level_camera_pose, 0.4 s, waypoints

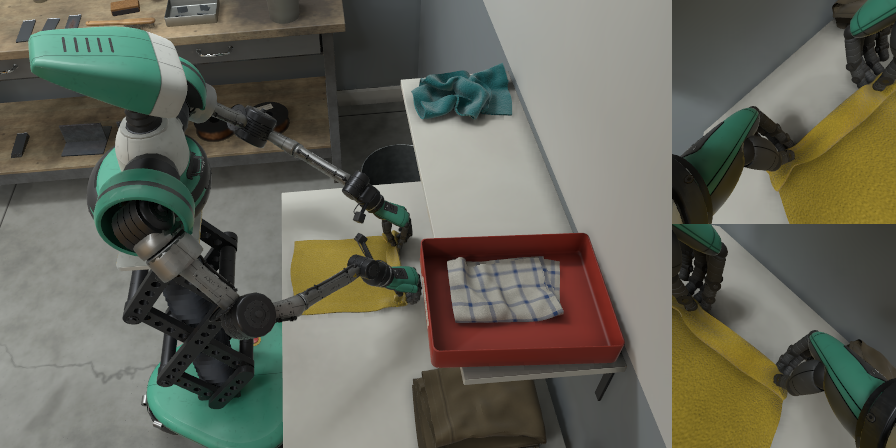R 101 1435 1039, 4 99 9, 97 -6 23, 4, tips 15 37 125, 21 57 126, 4 55 127, -12 52 122, -27 55 109. L 94 1433 1212, 5 99 -11, -99 7 13, 1, tips 15 -37 126, 22 -53 126, 4 -53 126, -12 -49 121, -28 -53 109. Base. Camera 2241, -4 74 67, 100 6 0
R525859510504599509597494523004t500500500i500500500m500500500r500500500l500500500 L524858553505599489401507513001t500500500i500500500m500500500r500500500l500500500 B500500500

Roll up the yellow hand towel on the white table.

R525859510509599510597489523000t500506499i499494499m501494498r500496500l500493500 L524858553509599489401510513000t500486496i498509497m500505499r500502500l501504500
